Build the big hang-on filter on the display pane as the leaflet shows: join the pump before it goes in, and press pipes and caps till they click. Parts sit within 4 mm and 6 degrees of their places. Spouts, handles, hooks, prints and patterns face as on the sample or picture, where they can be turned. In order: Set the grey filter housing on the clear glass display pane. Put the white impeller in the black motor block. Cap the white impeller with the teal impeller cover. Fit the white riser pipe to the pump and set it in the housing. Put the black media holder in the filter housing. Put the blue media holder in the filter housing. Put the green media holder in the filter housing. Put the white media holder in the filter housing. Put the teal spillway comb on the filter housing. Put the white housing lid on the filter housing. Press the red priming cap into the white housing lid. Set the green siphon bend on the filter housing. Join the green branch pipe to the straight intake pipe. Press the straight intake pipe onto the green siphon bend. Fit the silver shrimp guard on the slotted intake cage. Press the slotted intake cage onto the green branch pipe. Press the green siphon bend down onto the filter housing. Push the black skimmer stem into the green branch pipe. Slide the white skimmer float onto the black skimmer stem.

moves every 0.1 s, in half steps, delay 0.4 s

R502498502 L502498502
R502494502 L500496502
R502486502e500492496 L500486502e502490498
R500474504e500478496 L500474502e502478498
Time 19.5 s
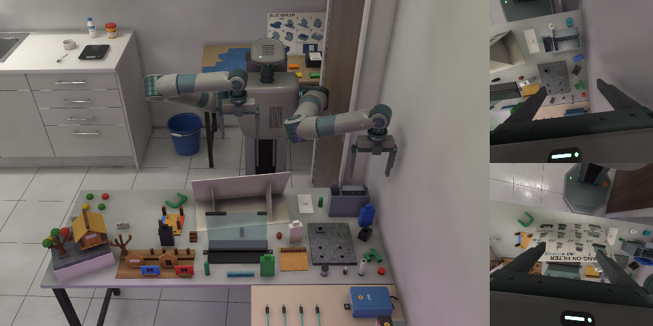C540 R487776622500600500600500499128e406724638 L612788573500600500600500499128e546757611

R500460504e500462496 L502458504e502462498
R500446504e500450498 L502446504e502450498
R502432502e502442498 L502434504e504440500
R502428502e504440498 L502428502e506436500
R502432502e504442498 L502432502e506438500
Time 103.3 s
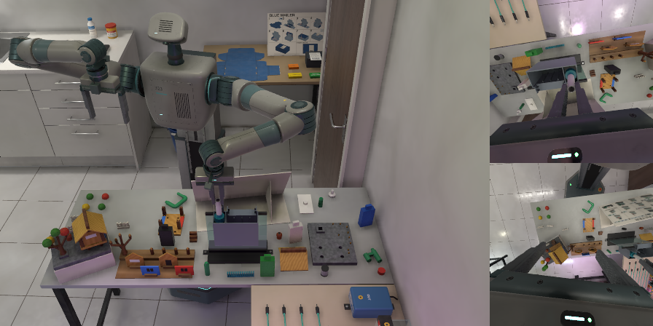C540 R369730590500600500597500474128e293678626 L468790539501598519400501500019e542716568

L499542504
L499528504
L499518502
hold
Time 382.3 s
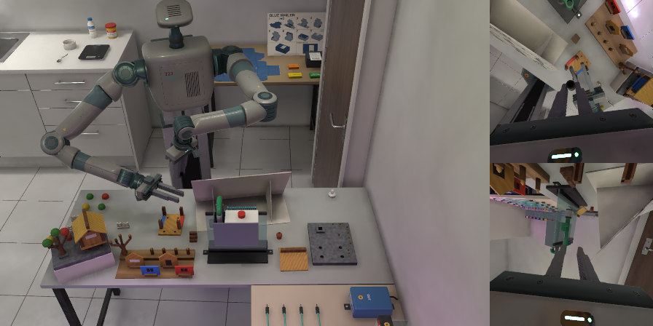C540 R429825579592511462539500592030e293790627 L427798588485598511438499421020e512734622

R549518463503498509500 L559518449465516464500
R531510480 L559518449465514464500
R521506492 L560518447465514464500
L557522448466514467500
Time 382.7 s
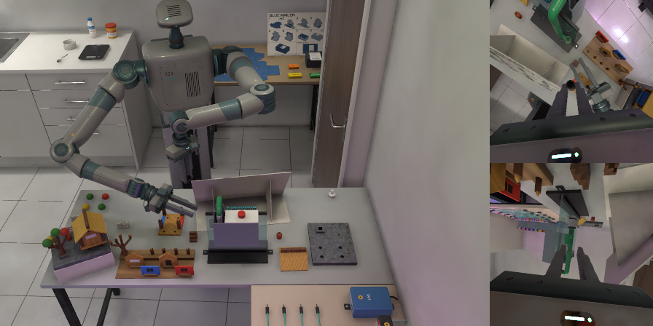C540 R442830566592522468533499594030e305787616 L435798581503600494432498426020e510728622

L555528450469514470500
R504498501 L550540450476510476500
L548552452482508482500
L542564458e495540494
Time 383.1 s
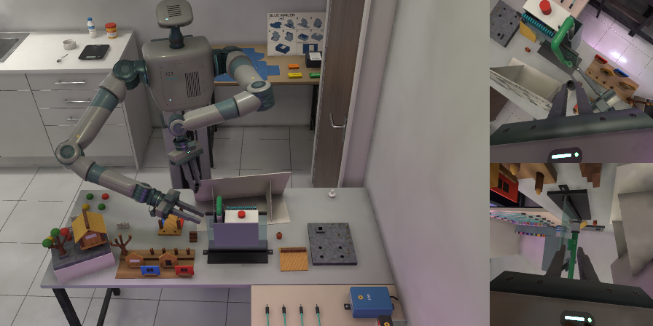C540 R448833561592526469533498595030e312785609 L445802572521594474426498433020e508725621

L533570466e497544495
L523564478
L514552488498500499500
L508534494
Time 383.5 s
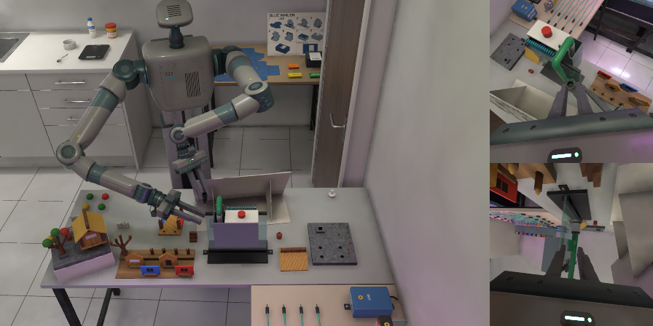C540 R449833561591526469533498595030e313785608 L453808563533586460422500438020e507727621

L504520499
hold
L501502502
hold
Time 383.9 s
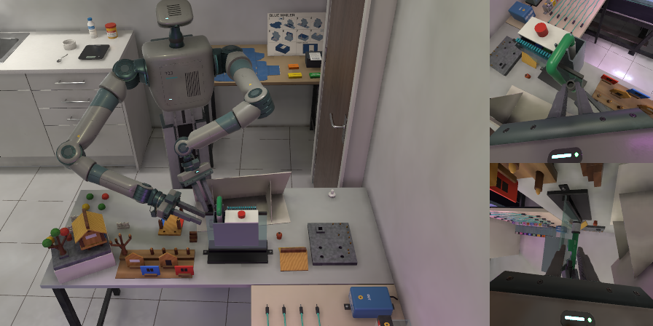C540 R449833561591526469533499595030e313785609 L457818558534584458421501438020e507733620

hold
hold
hold
hold
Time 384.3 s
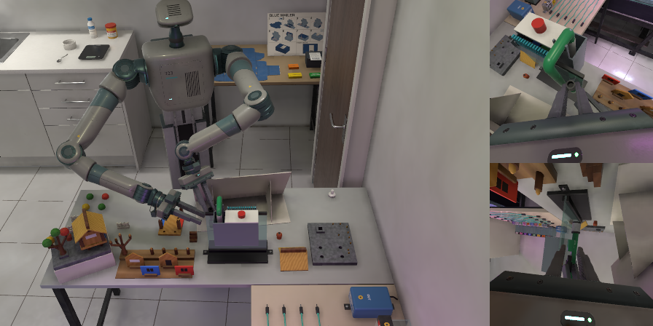C540 R449833561591526469533499595030e313785609 L458821558534584458421501438020e507735620

hold
hold
R503496505
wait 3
R508500500 L501500502
R515504498 L501504504
R529510494498500501500 L501506504
R538512491 L501508504
R547512489
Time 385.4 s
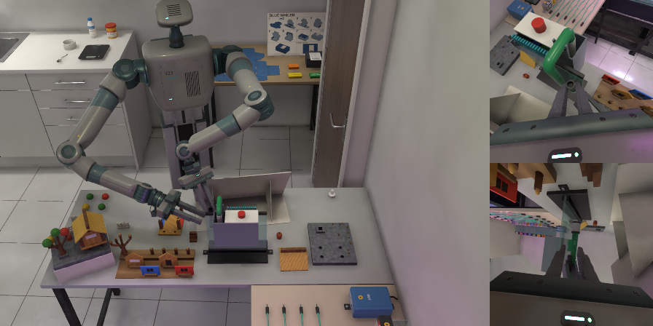C540 R449833561591526469533498595030e313785609 L458821558534584458421501438020e507735620

R545512489
R538508491
R525504495
R515500498
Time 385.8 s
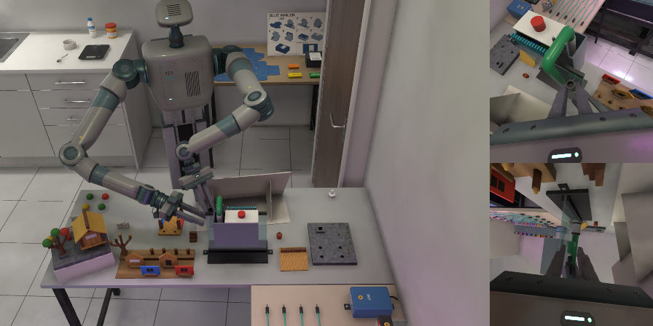C540 R452835560591526469533499595030e316786608 L458822558534584458421501438020e507736620

hold
hold
hold
R504498501500500500471
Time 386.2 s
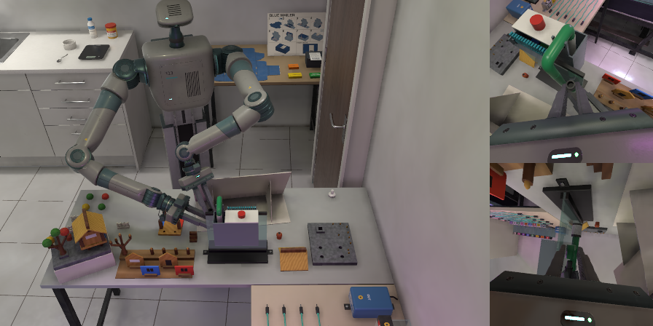C540 R459837557591526469533500595030e323788606 L458823558534584458421501438020e507736620

hold
hold
hold
hold
R502494507
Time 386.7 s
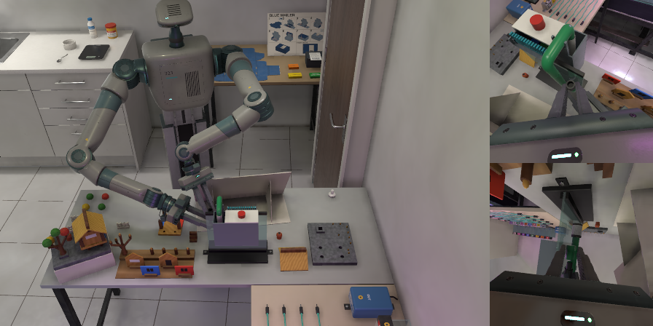C540 R459837557591526469533500595021e323788606 L457823558534584458421501438020e507736620

R502494507503500503500
hold
R501494504
hold
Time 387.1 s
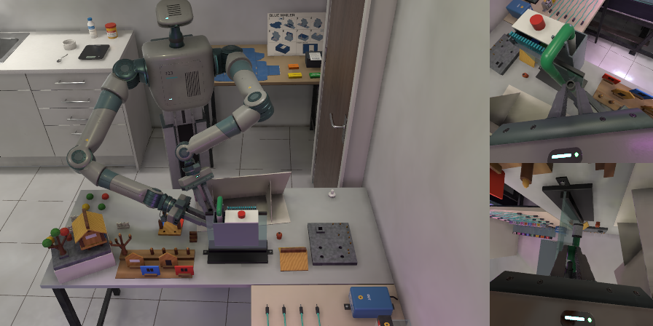C540 R459837557591526469533500595019e323789606 L458823558534584458421501438020e507736620

hold
hold
hold
hold
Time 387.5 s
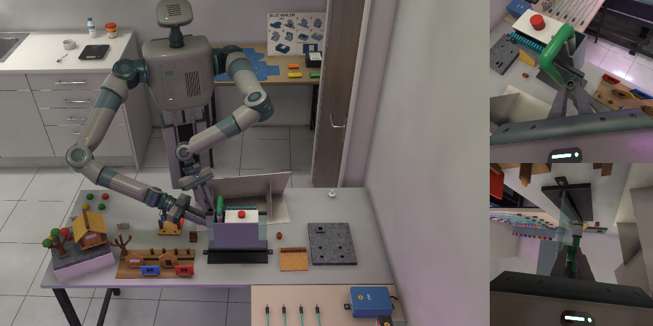C540 R459837558591527469533499595019e323785604 L458823558534584458421501438020e507736620

L503500503
L504502501
L504506501
L503510503
L503516503
L501518502
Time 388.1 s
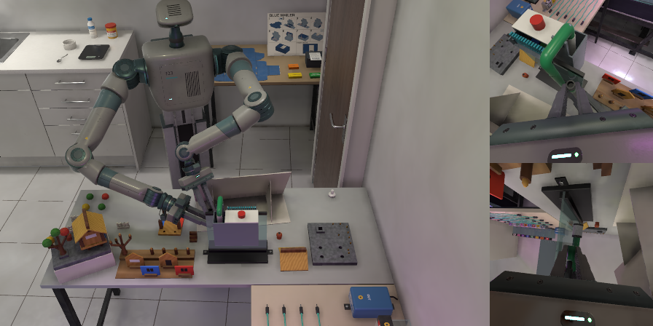C540 R459837557591527469533499595019e323785603 L458823558534584458421501438020e507736620

L501516502
L501516502
hold
hold
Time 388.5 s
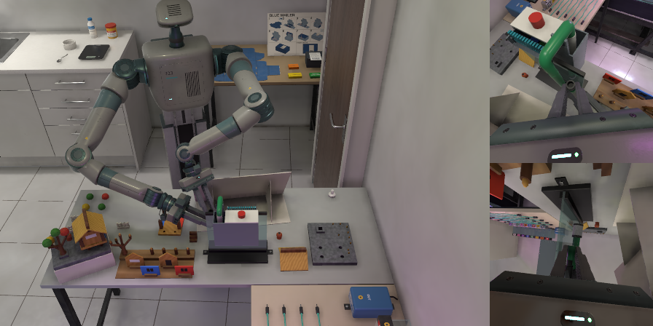C540 R459837557591527469533499595019e323785603 L458825558534584458421501438020e507738620

hold
hold
hold
R503494505 L501510502
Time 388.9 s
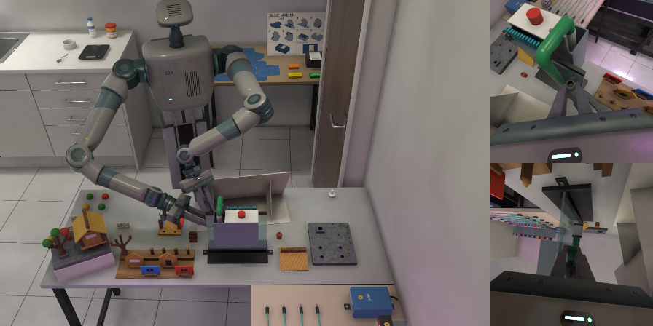C540 R459837557591527469533499594019e323785604 L458826558534584457422501438020e507738620

L501516502
R503490505 L501522502
R503486505 L501524502
hold
hold
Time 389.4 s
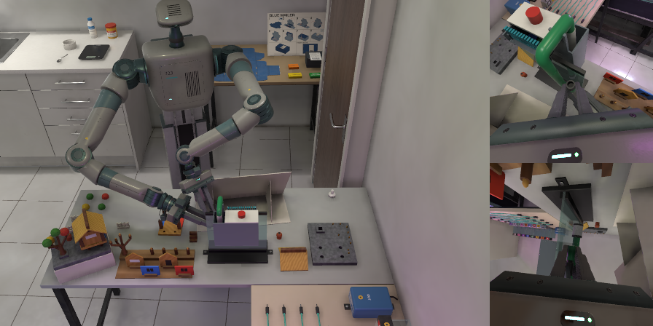C540 R459837557591527469533499594019e324785603 L458827558535584457422501438020e506739620

R503490505 L501510502
R503494505 L503508503
R503496505 L503504503
L501500502
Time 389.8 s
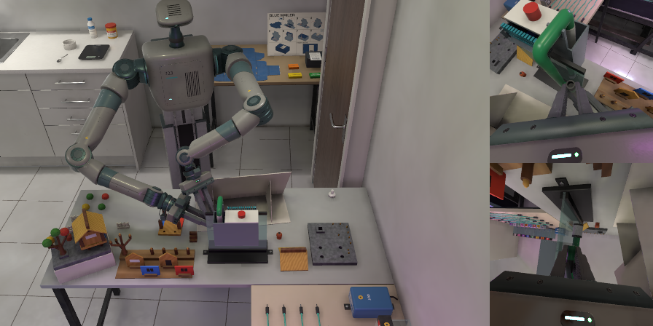C540 R459837557591528469533499594019e324784603 L458829558535584457421501438020e506740620

hold
L501500502
hold
hold
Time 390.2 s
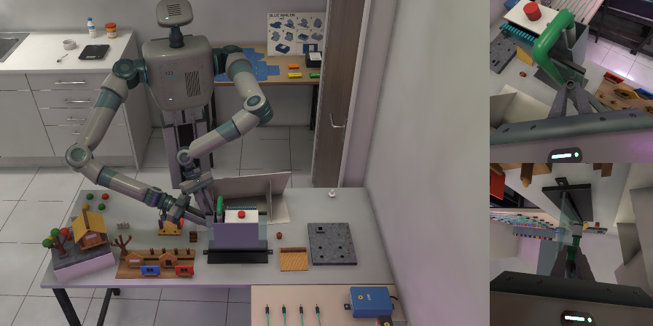C540 R459837557591527469533499594019e323785603 L458829558535584457421501438020e506740620

L501500502500500500517
hold
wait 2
L501494504
L497486510
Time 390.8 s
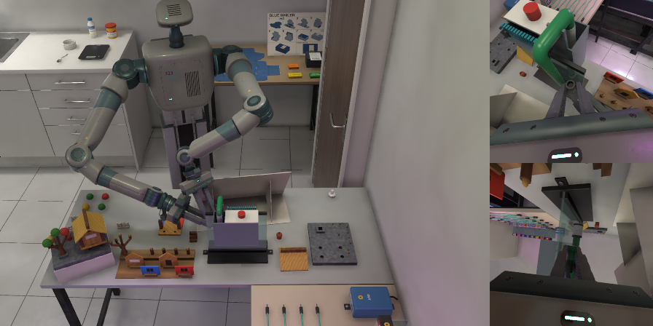C540 R459837558591527469533499595019e323785603 L458829558534584458421501438036e506740620

L495472515
L492458525e503468503
L500444534501502502500
L519434541505504504500
R503496503500500500510 L546428547509504505507
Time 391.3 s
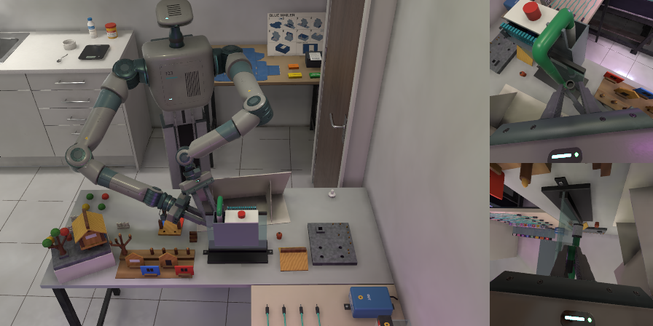C540 R459837558591527469533499595019e323785603 L458828559535584458421501438037e506739620

L574426552513506506500
R499496504 L596426554517506507500
R491494508 L609426556518508510500
R477490514 L614430557520508510500e620450574
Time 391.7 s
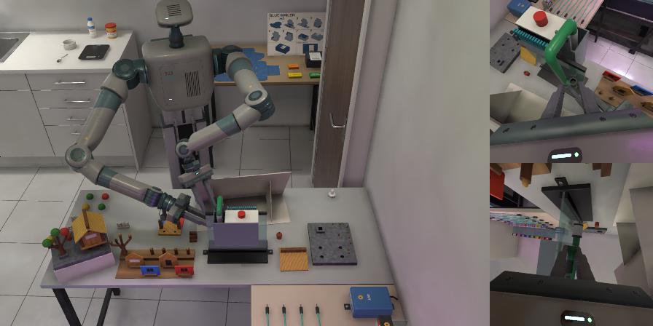C540 R459837558591527469533499595019e323785603 L457821563533584458421501439037e509734621

R460484521 L616434560520508510500e617456581
R445478536 L618442561518508510500e613462588
R434474551 L619454561518508510500
R432470567 L623470562519508508500
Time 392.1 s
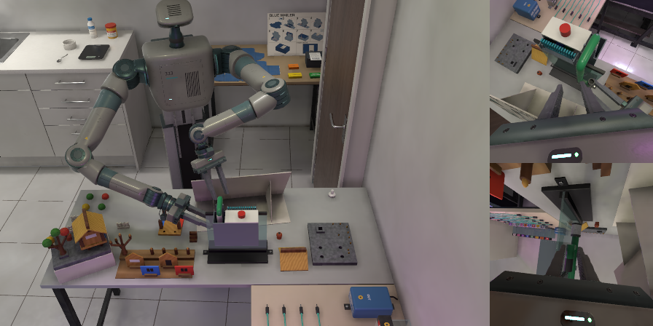C540 R459837558591527469532499595029e323785604 L471809570529588463419502442044e526725628

R436472579 L627484563520508508500
R446476576 L631494565520508508500
R461482561 L633498565518508510500e586512603
R475488542 L633500565518508510500e579510605
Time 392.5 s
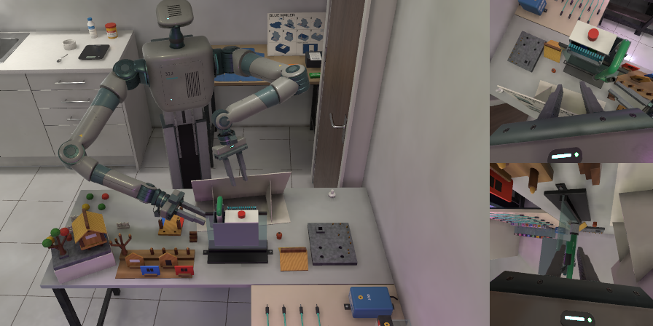C540 R451834562591527469533499594029e315780605 L489800580522593471416503446044e545718643

L633500565518508510500e571510605
L633500565519508508500
L633500565519508508500
L631500565519508508500
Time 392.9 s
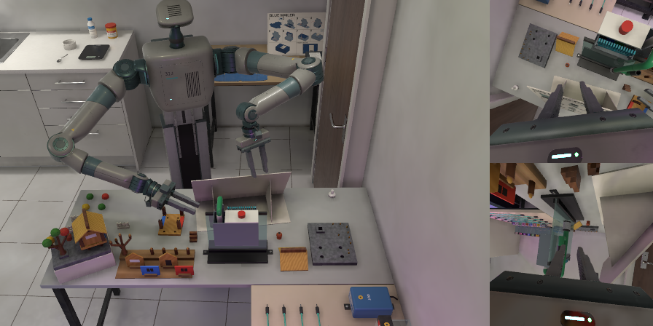C540 R441830574591527469533499594029e304773608 L513798591515597482413505451044e565719664

L630500566519508508500
L628506566519508508500
L621518562519508508500e523516557
L612538557518508510500
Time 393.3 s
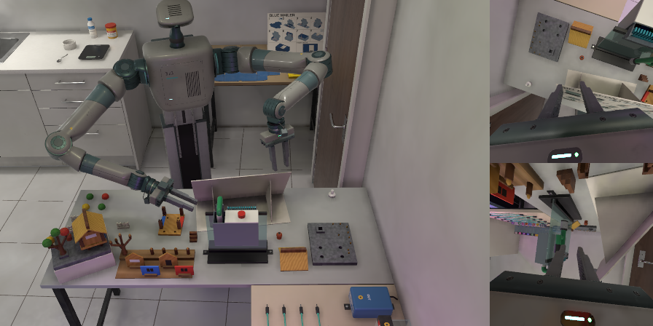C540 R440830576591527469533499595029e303773609 L532798600510599490411505455044e572721676

L600562551519508508500
L588586547519508508500
L580602545519508508500
L577612542519508508500
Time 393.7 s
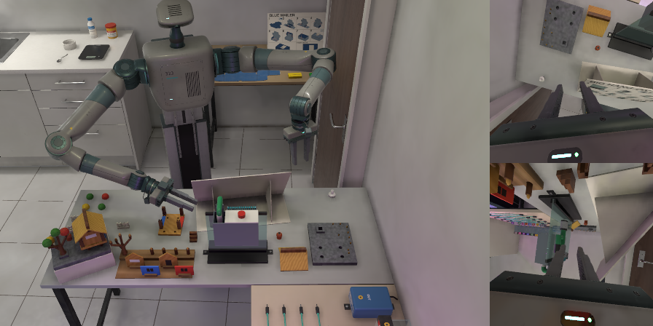C540 R440830576591527469533499595029e303773609 L552799610505600500409504460044e578724690

L573616541519508508500
L571618540517508507500e494546471
L571618540517508507500
L573616541517508507500
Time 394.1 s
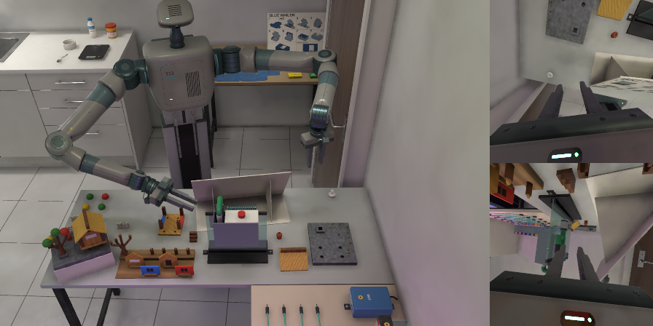C540 R440830576591527469533499595029e303773609 L568812617500599510407504465044e580730694

L571616540517508507500
L568610539517508507500
L557600534513508506500
L544582528510506503500
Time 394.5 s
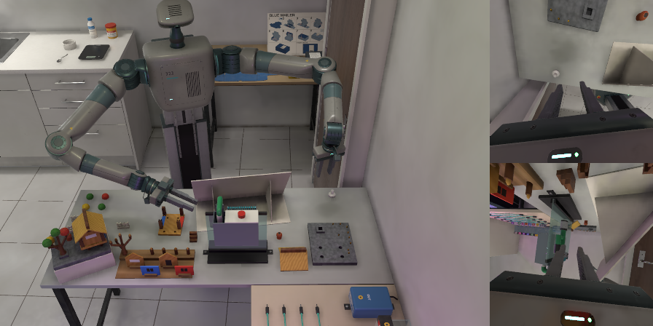C540 R440830576591527469533499595029e303773609 L581833624495598522405502470044e579740689

L527562523506504502500
L514542517
L505524512
L500512506
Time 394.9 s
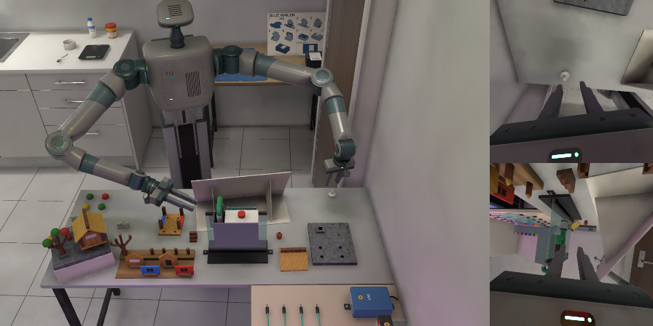C540 R440830576591527469533499595029e303773609 L591849629492595530404500473044e576748684

L497504503
hold
hold
hold
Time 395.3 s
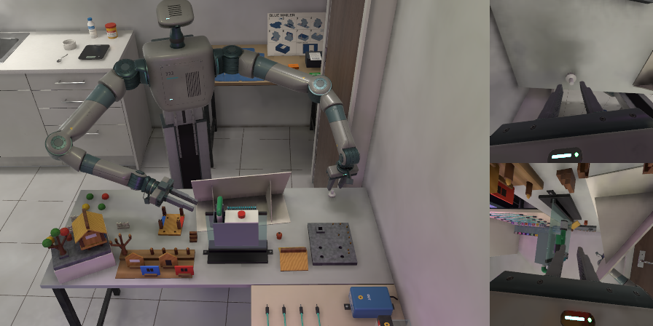C540 R440830576591527469533499595029e303773609 L595858632491594533403500475044e574754681

hold
hold
hold
hold
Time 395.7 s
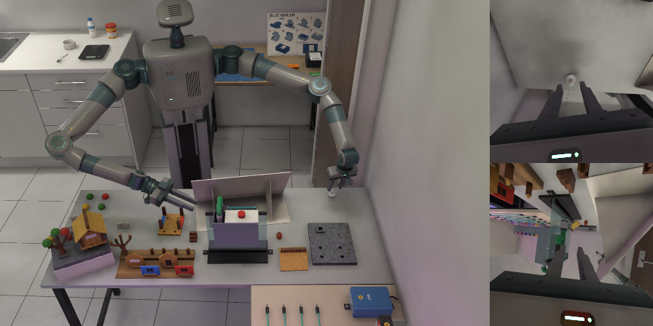C540 R440830576591527469533499595029e303773609 L595859632491594533403500475044e574754681

hold
R496498501 L496496501
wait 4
R502488499498496499523 L497508503
R507474496498490501500 L498518508
R518448489495480503500 L497532511502500501500
R528426483493472504500 L495540515
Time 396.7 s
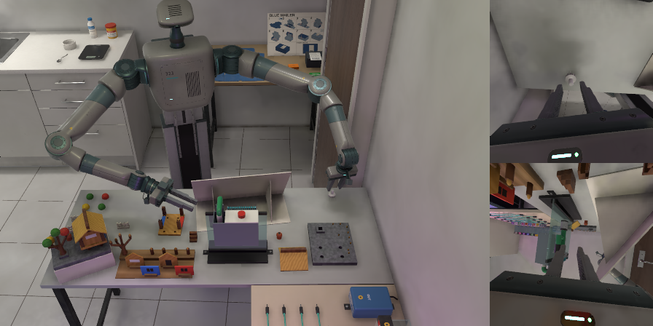C540 R440830576591527469533499595029e303773609 L594859632491594533403500475044e574754681

R538404478490464505500e511516499 L495536515
R541392475489460507500 L497526511
R542380473488456507500
R544376473488454507500 L496506505500500500460
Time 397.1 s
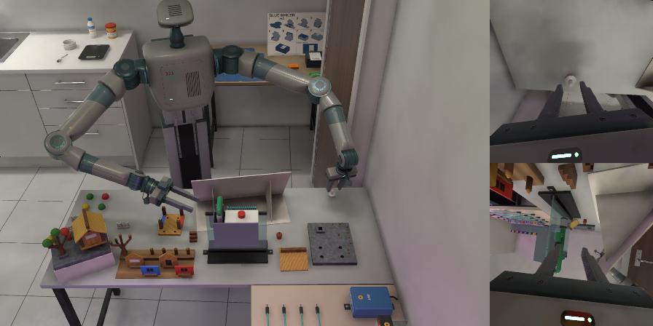C540 R441827575592527473528500596052e303772609 L594861633491594533403500475044e574755681

R544374473488452507500e574482449 L497500503500500500460
R544374473489452507500e587464439 L498498501500500500462
R544374473489452507500e599450434 L499488502
R545376474489452507500e612442434 L499478502
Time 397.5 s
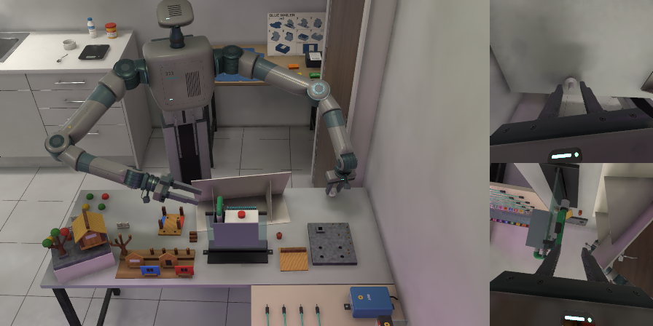C540 R448811571595530491507506600052e306773607 L594866635491594534403500475044e573758680

R552384474488452507500e630436435 L496456499498498499500
R560396474488452507500e650434439 L490438493497498503500
R573412472488452507500e677432445 L477418479493496508500
R587430474488454507500e702430454 L465406462489492515500
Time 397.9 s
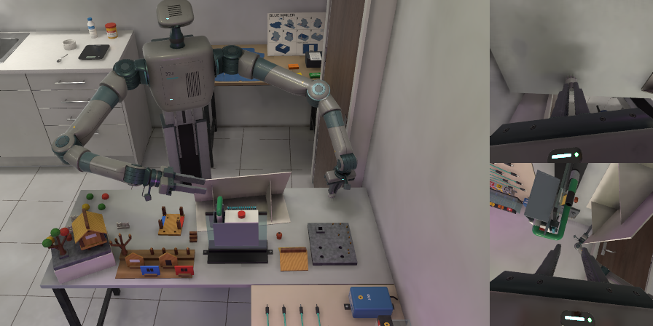C540 R455792566593534514481512597052e318769599 L594867635491594534403500475012e573758680

R593452484489456507500e714432470 L452398446485490521500
R594474499489456507500e720432491 L442394435480488525500
R588498520489458507500 L435390426479486529500
R580518541488460507500 L430384420476484530500
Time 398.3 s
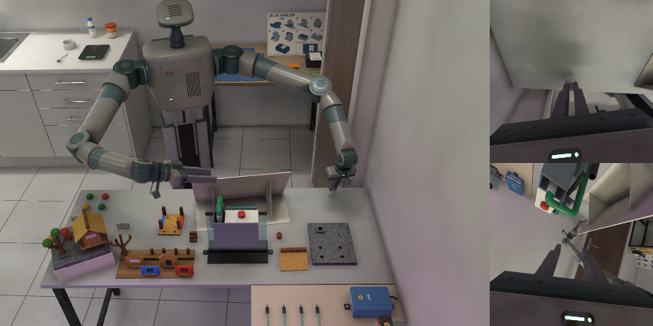C540 R464775561585539536455517588052e340759589 L593859633490594532403498474012e575753683

R565532553490468505500 L425382417476484532500
R552538555492474506500 L425380415476484532500e497472491
R535530544 L425380415475484534500
R522520532 L426378413475484534500
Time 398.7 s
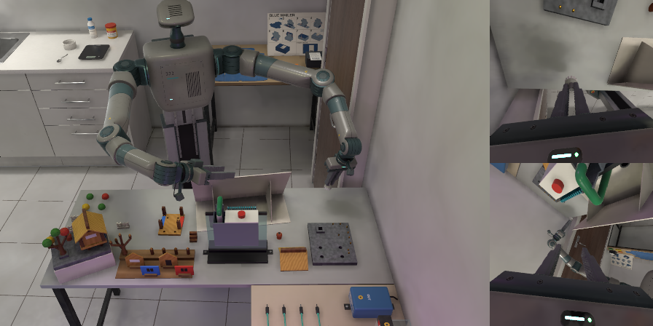C540 R480769559572544554434519573052e373748585 L585843623476595521406484469012e577747686

R509512517 L427378415475484534500
R501506511498498499500 L428376413474484532500
L429376416474484532500
R496498505 L429378416474484532500
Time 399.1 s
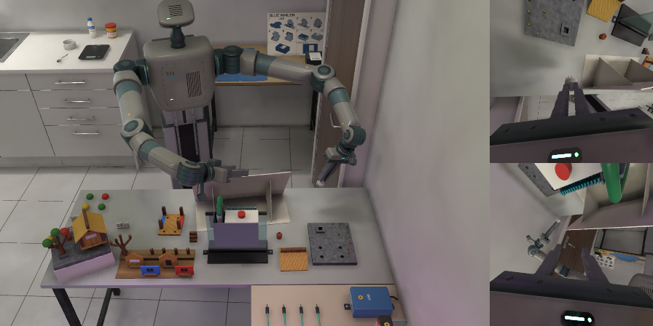C540 R490774567561549563422520559052e393746589 L572822608456590504415461464012e578741686

L422384420475484534500
L413396428475484534500
L396416443475484534500e505504512
L381438458474482532500
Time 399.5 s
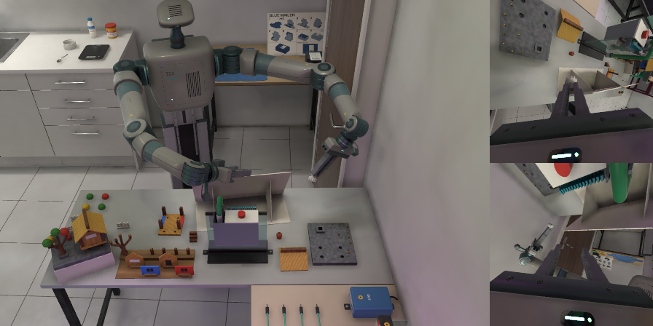C540 R491776568560549563422521558052e393747589 L563805596443582490426444464012e577739685

L366458474474482532500
L354472485473482534500
L347482494475484534500
L345486495475484534500
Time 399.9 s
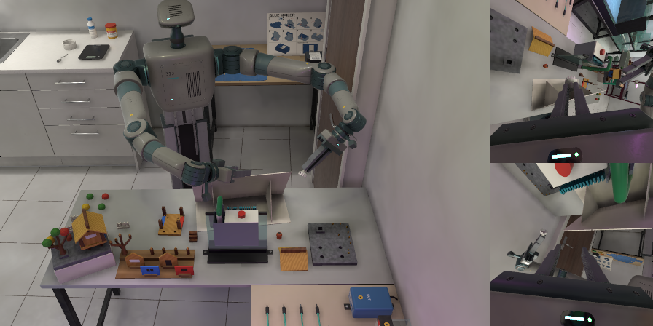C540 R492776568560550563421521558052e393747589 L550788583431568474440427467012e577739685

L353488495476484532500
L363488496477486529500
L389490500482488524500
L416492500487492517500
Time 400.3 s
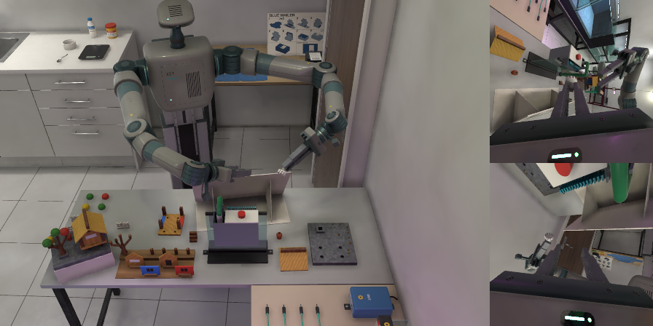C540 R491776568560550563421521558052e393747589 L528783579424550458457413474012e580743693

L448496501491494510500
hold
hold
L495498503499500502500
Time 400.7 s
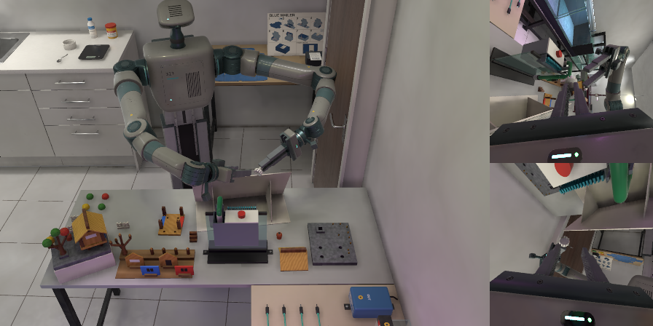C540 R491776568560550563421521558052e393747589 L506781578421532447474405482012e580750696

hold
hold
hold
hold
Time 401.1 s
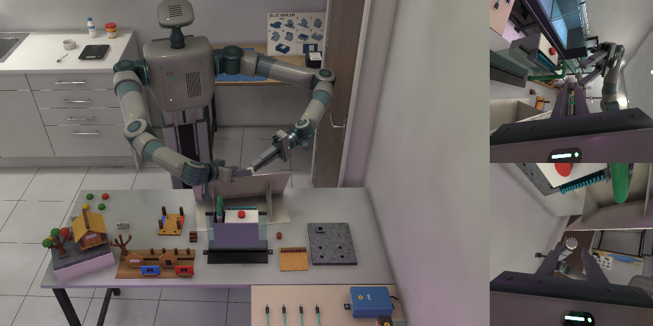C540 R492776568560550563421521558052e394747589 L500781578421526444479403485012e580753696

hold
hold
R494498507
hold
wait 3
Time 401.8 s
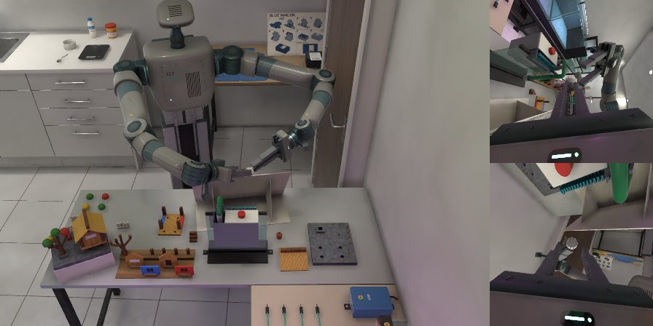C540 R492776568560550563421521558052e394747589 L500781578421525444479403485012e580753696

R503504511
R512512522499502502500
R523520534
R530526540e510514503
R526522537e513512504
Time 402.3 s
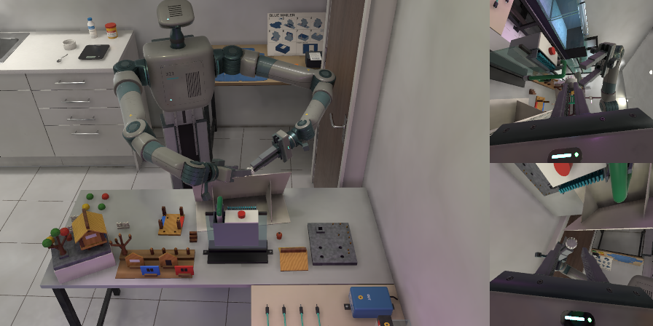C540 R491776568560550563421521558052e393747589 L500781578421525444479403485012e580753696

R519516529
R509508517
hold
hold
